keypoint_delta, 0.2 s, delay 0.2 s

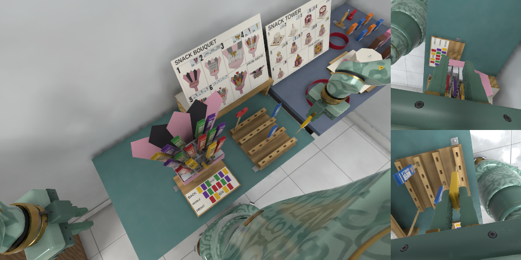R 382 666 362, -2 100 -1, 57 0 -82, 12. L -266 468 18, 14 98 12, -57 -1 82, 22. Base. Camera 905, -5 90 43, 100 5 0

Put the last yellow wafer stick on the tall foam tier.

R429439505483498481478498489 L499500500 B500500500
